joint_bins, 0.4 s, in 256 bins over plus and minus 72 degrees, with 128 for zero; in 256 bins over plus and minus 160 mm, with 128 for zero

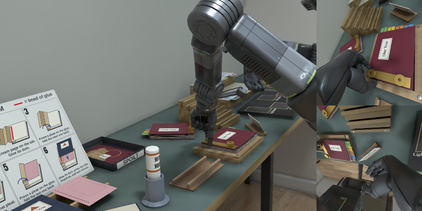R joints 102 62 -82 80 -44 111 -106, 417 -278 181, -69 71 -12, 17 0 -99, 26, tips 16 26 125, 21 67 126, 4 67 125, -12 68 121, -27 69 110. L joints 147 22 -147 120 86 -11 44, 457 54 59, 0 0 -100, -62 78 0, 20, tips 15 -22 124, 15 -71 125, 6 -43 74, -10 -40 66, -21 -39 60. Torso joints 177. Base. Camera -93 1082 495, 57 -78 -26, -82 -57 -6

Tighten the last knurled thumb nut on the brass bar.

128 128 128 128 128 128 128 69 128 128 128 128 128 128 128 128 128 128 128 128 128 128 128 120 136 142 132 102 104 164 53 128 128 128 128 128 128 128 128 128 128 128 128 128 128 128 128 128 128 128
